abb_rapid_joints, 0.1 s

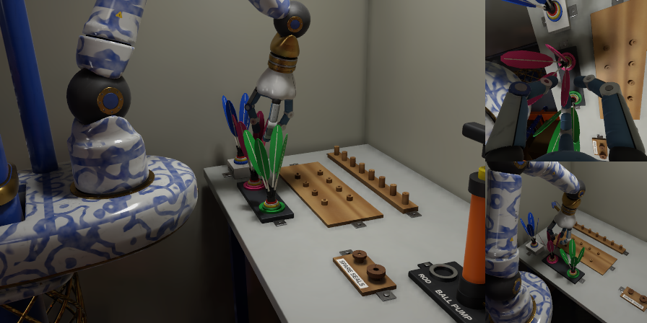R joints -15 19 -18 117 22 57 34, 414 54 155, -16 23 -96, 61 -74 -28, 30, tips 0 -24 147, 19 11 146, -19 11 146. Torso joints 533. Base. Camera -19 -911 475, 34 88 -35, 92 -38 -6
MoveAbsJ [-14.9,19.4,-17.8,116.9,22.2,57.0,34.1], vmax, fine, tool0;
g_MoveTo 29.8;
Set_thumb [0.0,-23.5,146.9];
Set_index [19.5,11.5,146.4];
Set_middle [-19.5,11.3,146.4];
Set_torso [533.4];
Set_base [0.0,0.0,0.0];

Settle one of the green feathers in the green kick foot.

MoveAbsJ [-14.8,19.4,-17.8,116.6,22.1,57.2,34.0], vmax, fine, tool0;
Set_thumb [0.0,-23.6,146.9];
Set_index [19.7,11.5,146.4];
Set_middle [-19.6,11.5,146.4];
Set_base [-0.1,0.0,0.0];
